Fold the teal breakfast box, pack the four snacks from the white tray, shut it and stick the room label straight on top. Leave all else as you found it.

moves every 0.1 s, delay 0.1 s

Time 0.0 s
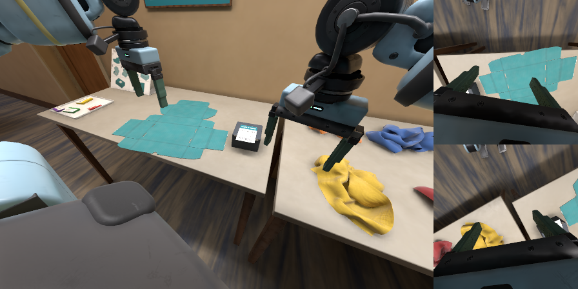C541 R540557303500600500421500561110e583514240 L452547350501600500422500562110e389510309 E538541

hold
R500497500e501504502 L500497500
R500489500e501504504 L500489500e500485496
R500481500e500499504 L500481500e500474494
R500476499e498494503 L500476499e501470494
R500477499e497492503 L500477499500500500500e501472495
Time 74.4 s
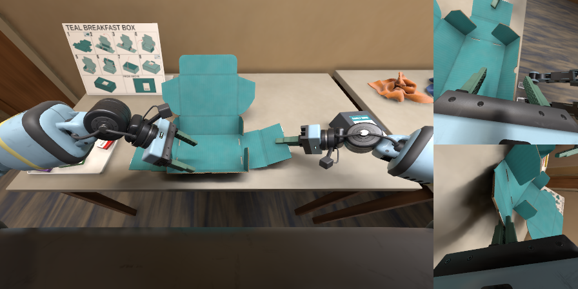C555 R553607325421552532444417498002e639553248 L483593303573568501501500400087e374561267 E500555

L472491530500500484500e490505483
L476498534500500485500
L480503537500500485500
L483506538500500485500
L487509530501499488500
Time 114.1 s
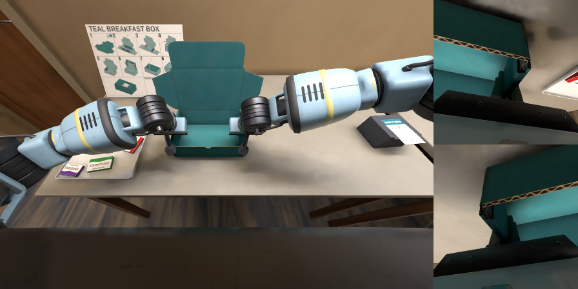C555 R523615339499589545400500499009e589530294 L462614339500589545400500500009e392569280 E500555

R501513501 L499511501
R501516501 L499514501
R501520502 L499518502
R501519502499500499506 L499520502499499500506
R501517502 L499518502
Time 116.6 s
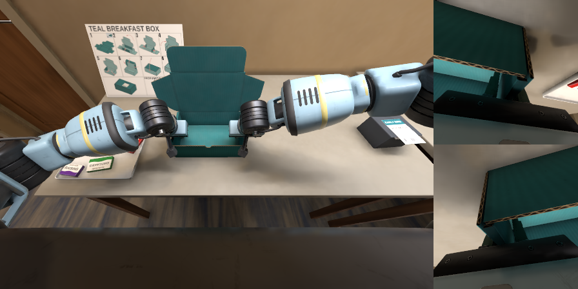C555 R523617339499590544400500499026e589532294 L462616339499589545400500500025e393570280 E500555

hold
hold
R500479494e503484497 L500478494
R500459487e507471492 L499456489e497490502
R500453485499503502500 L493448487498499499500e491477502
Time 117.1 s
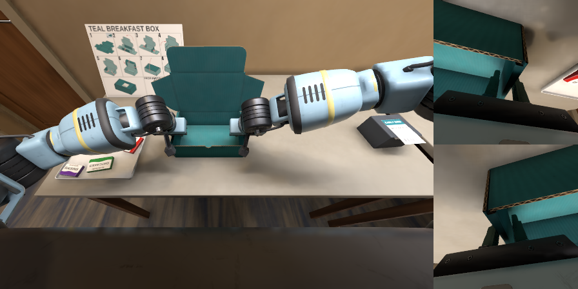C555 R523611337499589546400500499026e590530294 L462609338499589546400500499025e392568280 E500555

R501462487496507504500 L484455488496498499540
R503469492495511506500 L468468495494497500540
R505476494493513508500 L454486499492497499540
R507478496493514509500 L446496502491496499530
R510479498493515509514 L445501503491496499500
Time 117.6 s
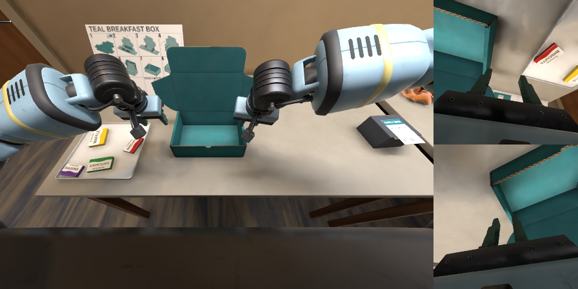C555 R525592332497592538402490516026e596519289 L445592335499593537400501495065e383558276 E500555

R513480500493515509500 L446504504492496499500
R515482501493515509500 L446504505492496499500
R516484502493515508500 L446504504492495499500
R517485503493514508500 L446504504492495499500
R518485504493514509500 L446504504492496500500
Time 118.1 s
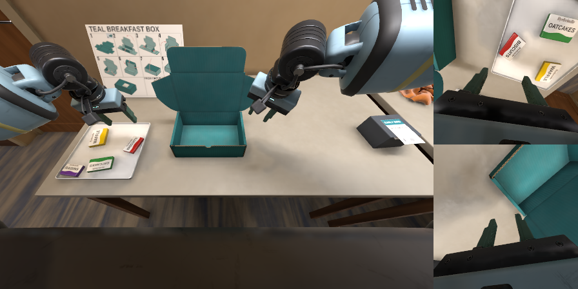C555 R532582332491596527413479545040e605517284 L416593337499598522401502486074e371554265 E500555

R519485504493515509500e517500488 L446504504492496500500
R519485504493515509500e515498488 L446505504492496499500
R518486503493514509500 L447510504492496499500
R519486504493515509500 L453521504492496499500
R519486505493515509500 L463530503492496500500
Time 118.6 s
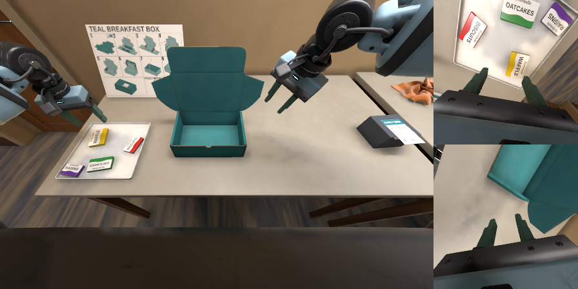C555 R544573335480596518436473572040e616518276 L384599339500600504402501478074e368553261 E500555

R517486508493514508500 L479523502
R515486511493514508500 L493509501499499501500
R510489516493515509500
R504492520493515509500
R497497522494515509500 L501500500500500500500
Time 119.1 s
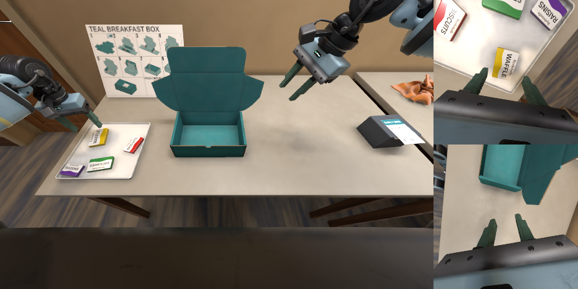C555 R550567341469594512461475589040e618519275 L378605340500600500403500476074e369555263 E500555

R492500522494515508500
R490502522493514508500
R489502522494514509500
R488503521494515509500e487504511
R489503520494514508500e487501509
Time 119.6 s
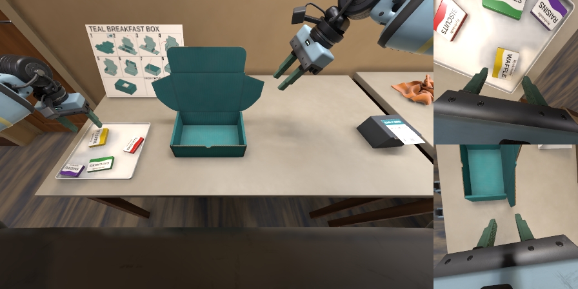C555 R545567354456589511493484599040e610522282 L379605339500600500403500476074e369555262 E500555

R494502512496509505500e492502506
R498501504
L500500500
R500499500
L500503500
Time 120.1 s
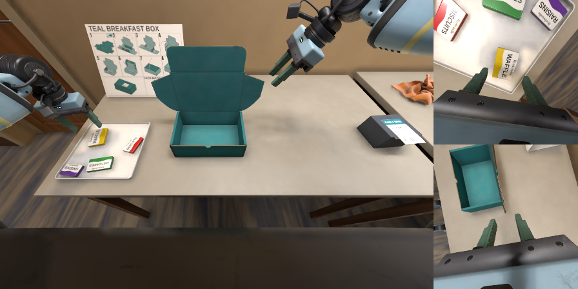C555 R543567357453587511502488599040e608522284 L379604339500600500403500476074e369554262 E500555

L502517499500501500500
L503530497500502500500
L502530497
L501521499500501500500
L500513500
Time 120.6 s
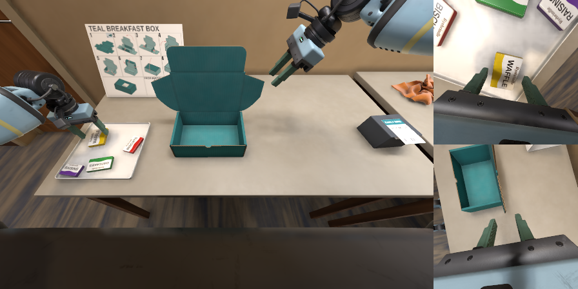C555 R543567357453587511502488599040e608522284 L380615339500600500403500477074e370558261 E500555

L500507500
L500503500
hold
hold
L500500500500500500497
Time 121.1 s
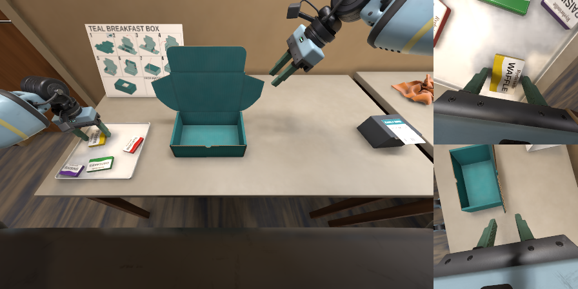C555 R543567357453587511502488599040e608522284 L380618339500600500402500478074e370559262 E500555

hold
L500500500500500500497
hold
L500500500500500500497
hold
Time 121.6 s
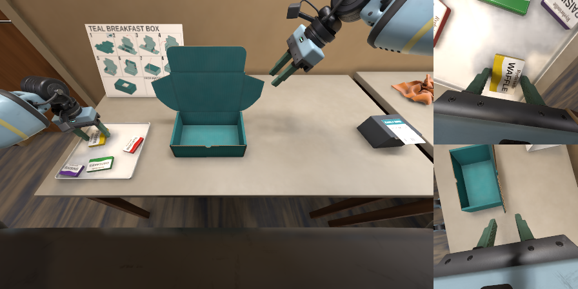C555 R543567357453587511502488599040e608522284 L380618339500600500402500478065e370559262 E500555

L500500500500500500497
hold
L500500500500500500497
hold
L500500500500500500497
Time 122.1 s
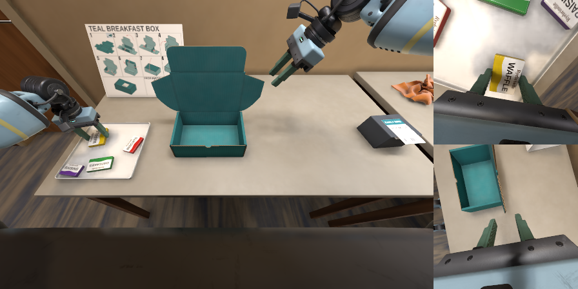C555 R543567357453587511502488599040e608522284 L380618339500600500402500478057e370559262 E500555

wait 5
L500477500
L501455500500501500500
L506447500500502500500
L515452499500502500500
L529464499500502500500
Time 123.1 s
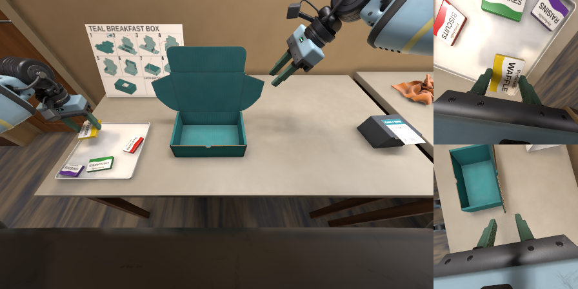C555 R543567357453587511502488599040e608522284 L381603339500600500402500479057e369554262 E500555

L543478498499503500500e506492509
L551490497499503500500
L552496497500502500500
L553500497500502500500
L553500497500502499500
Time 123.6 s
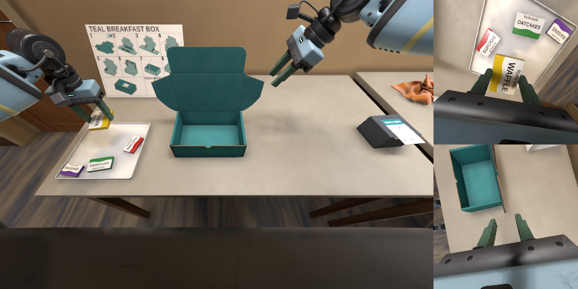C555 R543567357453588511502488599040e608523284 L406592337499600500401500484057e374552269 E500555

L553499497500503499500
L553499497
L554499497499502500500e523497522
L553499497499503500500e524492522
L553499497500503500500
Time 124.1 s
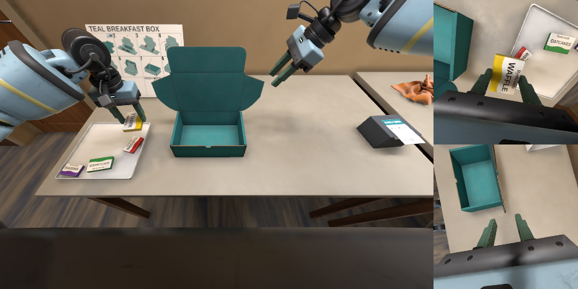C555 R543567357453588511502488599040e608523284 L432591336500600500401500488057e383553278 E500555

L553499497500502500500
L553499497500502499500e532495521
L553499498500502499500e533489520
L553499497500503500500e535492518
L552499497500503500500
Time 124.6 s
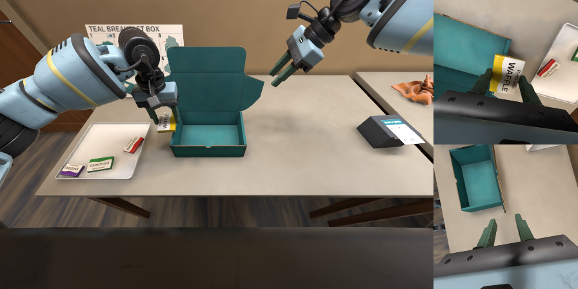C555 R543567357453588511502488599040e608523284 L464591334500600500400500493057e404549292 E500555

L552499497
L553499498500502500500
L552504498501503500500
L549511498501503499500
L537526500500502499500
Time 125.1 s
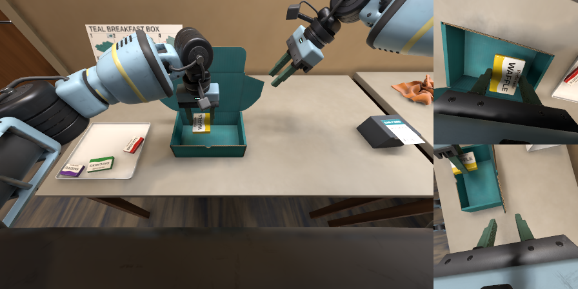C555 R543567357453588511502488599040e608523284 L493592332499600500400499498057e427549298 E500555

L524540503
L511550505500501500500
L503550505
L499537503
L499522501
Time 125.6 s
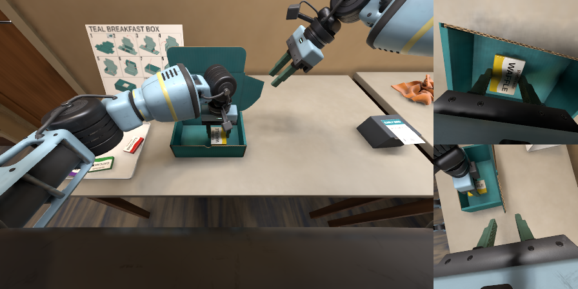C555 R543567357453588511502488599040e608523284 L502613334499600500400499500057e434559297 E500555

L500509500
L500503500500500500514
L500500500
hold
hold
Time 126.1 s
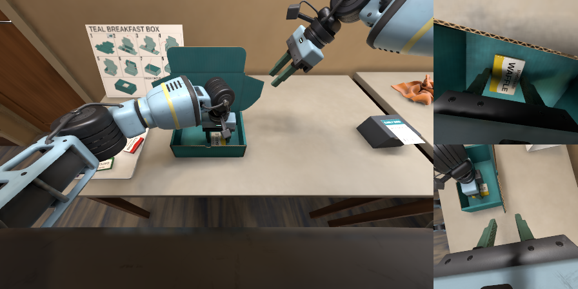C555 R543567357453587511502488599040e608523284 L502619334500600500400500500071e435561297 E500555

hold
hold
L500477498500499500500
L499455495500498500500
L498448494501492500500
L494454493500485500500
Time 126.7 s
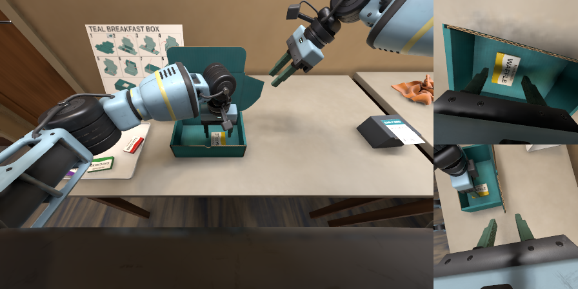C555 R543567357453587511502488599040e608523284 L502606333500600500400500497071e433557297 E500555

L482462493500481500500
L469473491500481500497
L460486490499481500500
L456496490499481500500e457497491
L454502490499481500497e455494488
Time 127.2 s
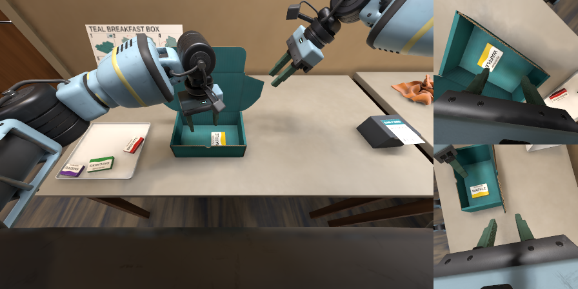C555 R543567357453587511502488599040e608523284 L485591328500600500409500459068e415549296 E500555

L454502490500481500500e456496485
L454502490500481501500e458501482
L454503490499481501500e460502480
L454503491499481500500
L454502491500481500500
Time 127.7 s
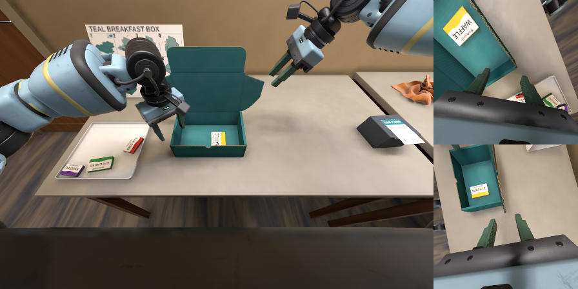C555 R543567357453587511502488599040e608523284 L459592322500600500429500429065e392549285 E500555

L454502490500482500500
L454503490499482501500
L455502490499481501500
L455502490500481500500
L454503490500481500500
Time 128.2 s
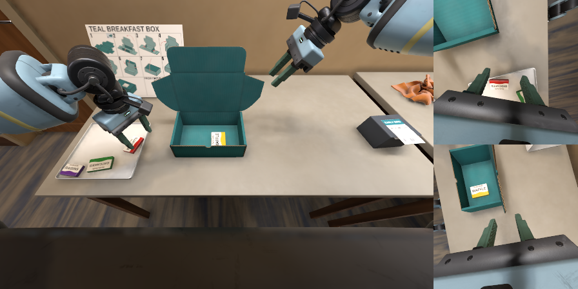C555 R543567357453587511502488599040e608523284 L434594317500600500459500409065e374549269 E500555

L454502490500481500500
L455502491500481500500
L455503491500481501500
L455506491500481501500
L456510491500482500500
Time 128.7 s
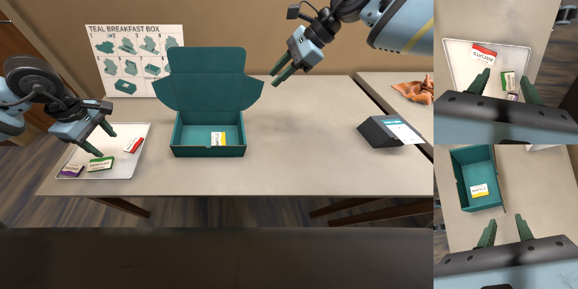C555 R543567357453587511502488599040e608523284 L409596312500600500494500400065e362548251 E500555

L461520492500482500500
L469528494500482500500
L483520496500489500500
L495507499
hold
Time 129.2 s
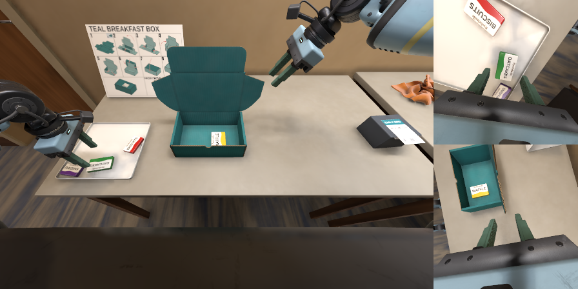C555 R543567357453587511502488599040e608523284 L396605309500600500517500402065e358548241 E500555

hold
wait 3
L501499500
hold
hold
hold
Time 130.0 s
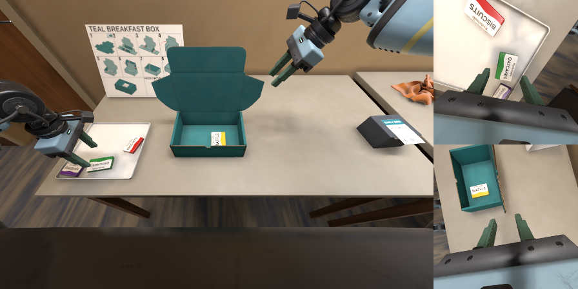C555 R543567357453587511502488599040e608523284 L396605309500600500517500401065e358548241 E500555

L510517501
L518532502
L514531502
L505520501
L500512499
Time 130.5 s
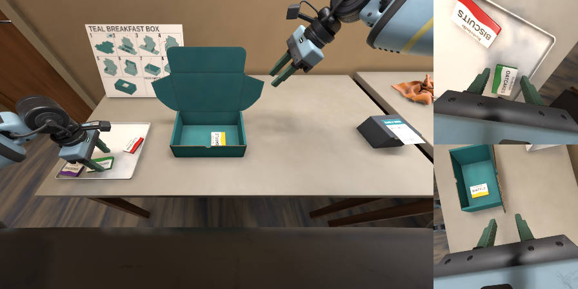C555 R543567357453588511502488599040e608523284 L402616310500600500517500401065e360552245 E500555

L499507499
hold
L500501501
L500500501500500500497
L500500500
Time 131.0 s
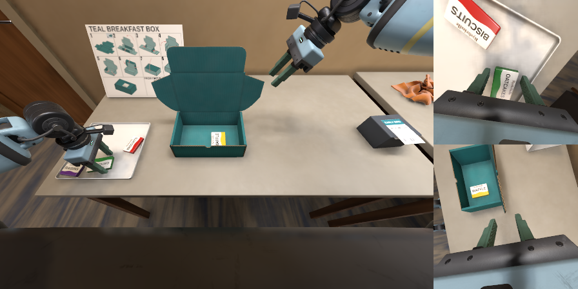C555 R543567357453587511502488599040e608523284 L401618310500600500517500401063e360553245 E500555

L500500500500500500497
hold
L500500500500500500497
hold
L500500500500500500497
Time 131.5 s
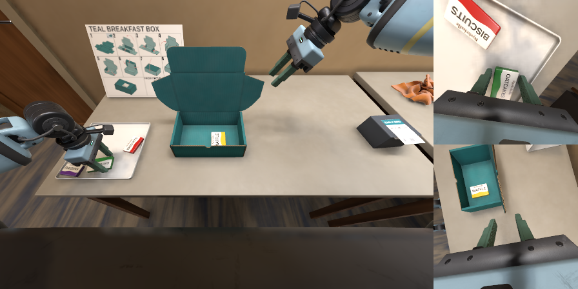C555 R543567357453587511502488599040e608523284 L401618310500600500517500401057e360553245 E500555

hold
L500500500500500500497
hold
L500500500500500500497
hold
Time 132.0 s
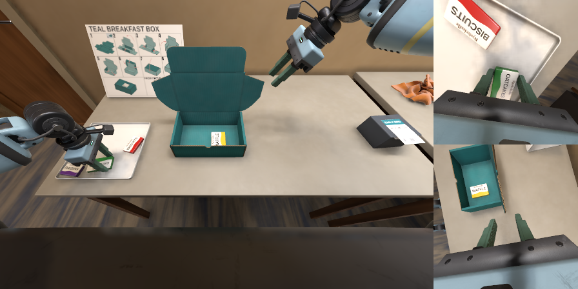C555 R543567357453587511502488599040e608523284 L401618310500600500517500401049e360553245 E500555

L500500500500500500497
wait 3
L500476500
L501453500500501500500
L507446502500502500500e501485506
L516452504499503500500e505488515
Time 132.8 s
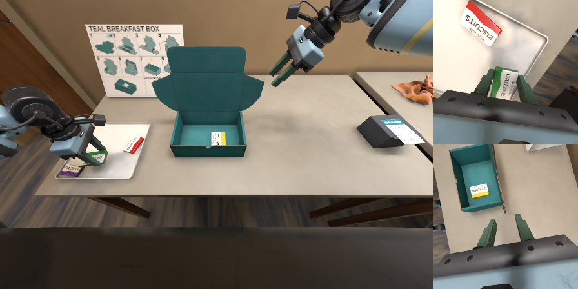C555 R543567357453587511502488599040e608523284 L402605310500600501516500401049e359550244 E500555

L531465509499503500500e511494527
L544479513500503500500
L551490515500503500500
L552496515500502500500
L552499515500502500500
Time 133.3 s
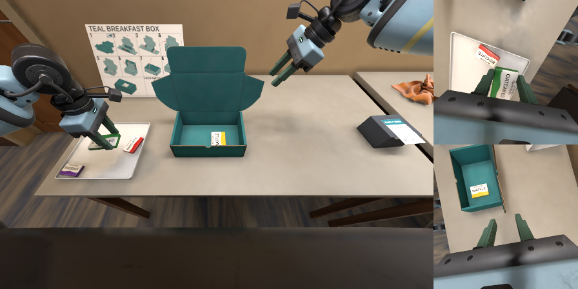C555 R543567357453588511502488599040e608522284 L423591316500600500511500401049e366548259 E500555

L553499515500503500500
L553499515500503500500
L553499515500503500500
L552499515500503500500e541497532
L553500515500503500500
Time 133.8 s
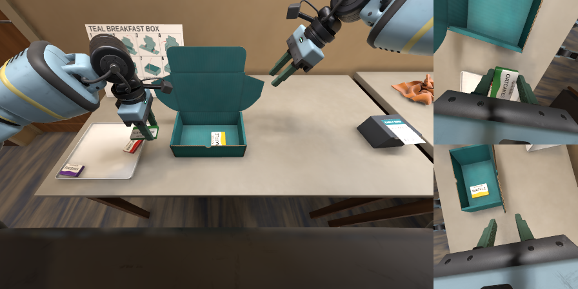C555 R543567357453588511502488599040e608522284 L452591324500600499505499400049e386550281 E500555

L552503516
L549510515501502500500
L538525514501503499500
L525540511500503499500
L511550508
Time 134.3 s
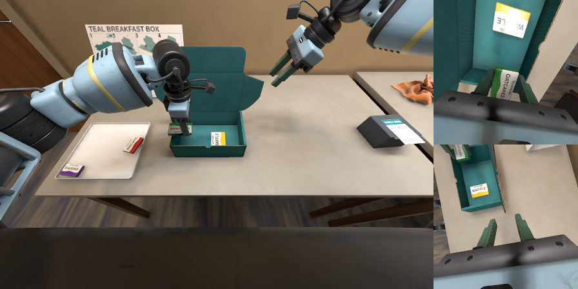C555 R543567357453588511502488599040e608523284 L476598332500600500501500400049e408552293 E500555

L502552506
L499540503
L499523501
L499509500
L499507500500500500514
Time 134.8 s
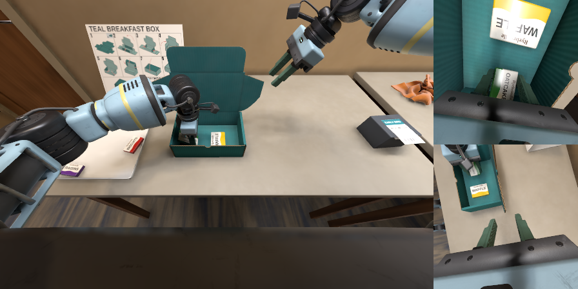C555 R543567357453587512502488599040e608523284 L478617334500600500500500400050e413562293 E500555

hold
hold
hold
hold
hold
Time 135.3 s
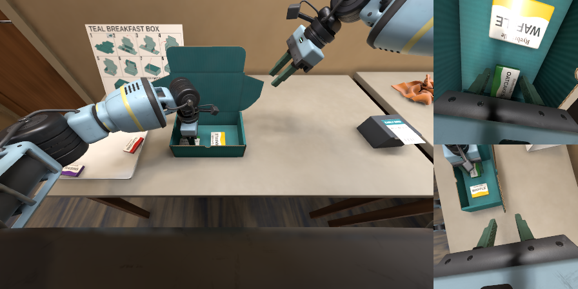C555 R543567357453587511502488599040e608523284 L478618334500600500500500400064e413562292 E500555

L500499500
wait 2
L500479498
L499458496
L498449495500502500500
L494453494500505500527
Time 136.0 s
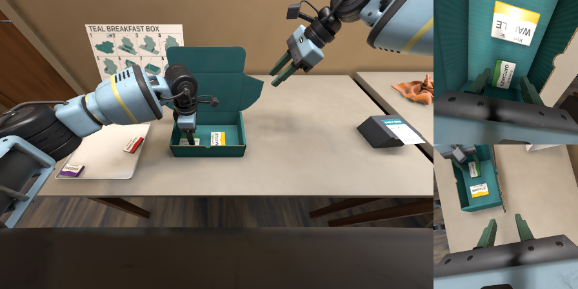C555 R543567357453587511502488599040e608523284 L478604333500600500499500400064e411556293 E500555

L481461495500506500500
L466473496500506500500
L456488498500506500500
L452499499500506500500
L451504499499506501500
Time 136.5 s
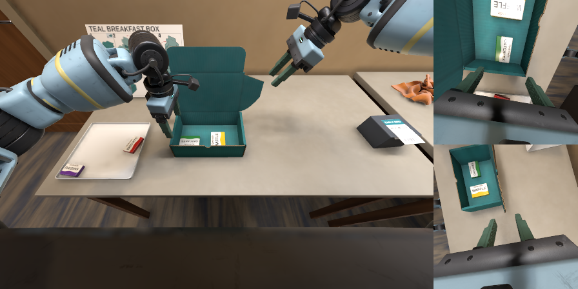C555 R543567357453587511502488599040e608523284 L459592331500600501487501401091e396550288 E500555

L451505500499506501500
L451505500500506500500
L450505500500506500500
L451508500500506500500e472498475
L453512500500506500500e476497477
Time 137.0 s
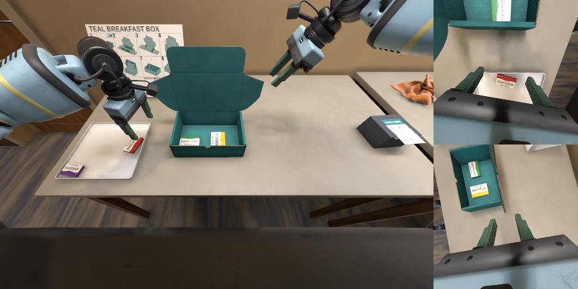C555 R543567357453587511502488599040e608523284 L432595331500600500476500403091e379550275 E500555

L458522499500505500500e480505478
L467529499500505500500e486509483
L481521500
hold
L500500500
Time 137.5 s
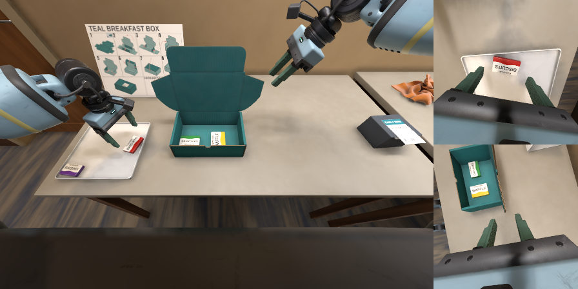C555 R543567357453587511502488599040e608522284 L418605331500600500469500405091e373552267 E500555

hold
L500503500
L501516500
L502530500500498500500
L501529500
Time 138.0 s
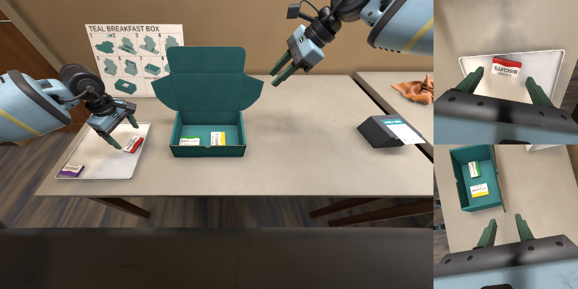C555 R543567357453587511502488599040e608522284 L418609331500600500470500405091e373553267 E500555

L500521500
L500512500
L500507500
hold
L500501500
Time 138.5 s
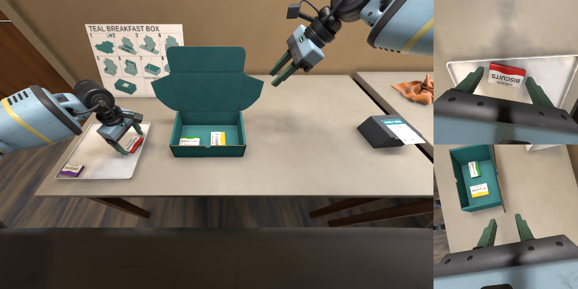C555 R543567357453587511502488599040e608522284 L418618331500600500471500404091e374557267 E500555

L500500500500500500497
hold
L500500500500500500497
hold
L500500500500500500497
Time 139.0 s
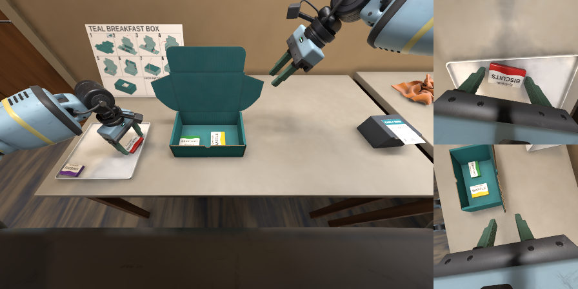C555 R543567357453587511502488599040e608522284 L418618331500600500471500404084e374557267 E500555

hold
L500500500500500500497
hold
L500500500500500500497
hold
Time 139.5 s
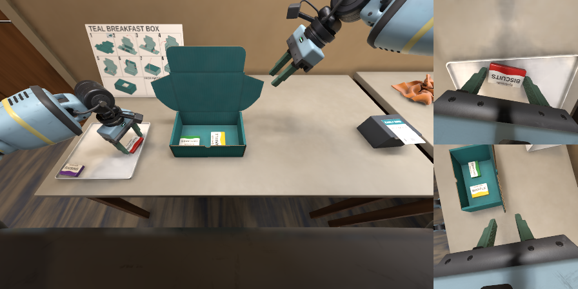C555 R543567357453587511502488599040e608522284 L418618331500600500471500404075e374557267 E500555

L500500500500500500497
hold
hold
L500500500500500500497
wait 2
L500477500500499500500
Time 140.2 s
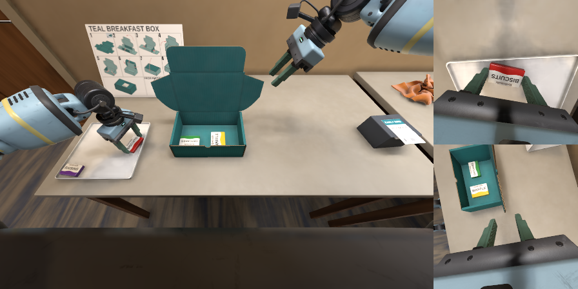C555 R543567357453587511502488599040e608522284 L418618331500600500471500404072e374557267 E500555

L502454500500498500497
L508445501500497500500
L516451500499496500500
L532465501499495500500
L546480502500495500500e523492525
